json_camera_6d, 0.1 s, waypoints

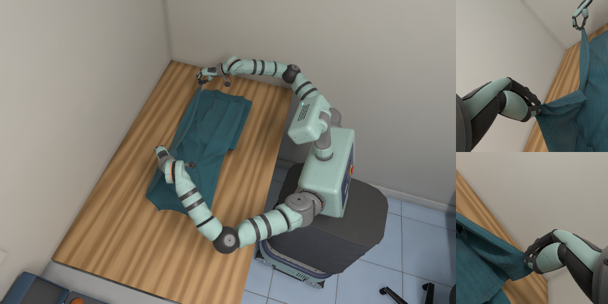R -130 -344 1555, -42 43 80, -90 -34 -28, 0, tips 14 37 102, 19 47 105, 3 46 104. L -261 21 1241, -26 25 93, 49 87 -9, 0, tips 13 -35 103, 19 -46 105, 3 -46 104. Base. Camera 2061, 5 -55 -83
{"right": {"position": [-0.130, -0.344, 1.555], "rotation": [-0.149, 0.836, -0.528, -0.897, -0.338, -0.283], "gripper": 0.000, "thumb": [0.014, 0.037, 0.102], "index": [0.019, 0.047, 0.105], "middle": [0.003, 0.046, 0.104]}, "left": {"position": [-0.261, 0.021, 1.241], "rotation": [0.832, -0.436, 0.343, 0.492, 0.865, -0.095], "gripper": 0.000, "thumb": [0.013, -0.035, 0.103], "index": [0.019, -0.046, 0.105], "middle": [0.003, -0.046, 0.104]}, "base": [0.000, 0.000, 0.000]}

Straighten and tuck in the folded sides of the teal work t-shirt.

{"right": {"position": [-0.120, -0.338, 1.559], "rotation": [-0.155, 0.837, -0.526, -0.891, -0.348, -0.291], "gripper": 0.000, "thumb": [0.015, 0.050, 0.096], "index": [0.017, 0.036, 0.100], "middle": [0.003, 0.043, 0.103]}, "left": {"position": [-0.239, 0.033, 1.248], "rotation": [0.835, -0.435, 0.338, 0.492, 0.865, -0.102], "gripper": 0.000, "thumb": [0.015, -0.051, 0.096], "index": [0.017, -0.033, 0.099], "middle": [0.004, -0.042, 0.102]}, "base": [0.000, 0.000, -0.001]}
